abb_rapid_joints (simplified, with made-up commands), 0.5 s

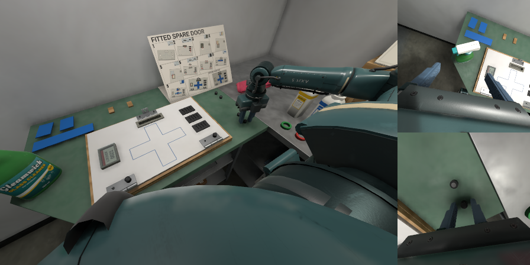R joints 89 89 -100 111 -94 81 -138, 355 -441 5, -1 0 -100, -32 -95 0, 32. L joints 140 68 -99 120 -80 99 -122, 396 302 309, 46 7 -88, 14 -99 -1, 105. Torso joints 306. Base. Head -31 49. Camera 96 -40 419, 56 -34 -76, -52 -86 0
T_ROB_R: MoveAbsJ [89.2,88.6,-99.7,111.3,-93.5,80.7,-138.1], v10, fine, tool0;
T_ROB_R: g_MoveTo 32.0;
T_ROB_L: MoveAbsJ [139.9,68.0,-99.4,119.7,-79.6,98.9,-121.9], v10, fine, tool0;
T_ROB_L: g_MoveTo 104.8;
Set_torso [306.4];
Set_base [0.0,0.0,0.0];
Set_head [-31.1,49.5];

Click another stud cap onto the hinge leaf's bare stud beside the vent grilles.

T_ROB_R: MoveAbsJ [89.0,88.6,-99.8,111.3,-93.6,80.4,-138.1], v10, fine, tool0;
T_ROB_R: g_MoveTo 1.3;
Set_base [0.1,-0.1,0.0];
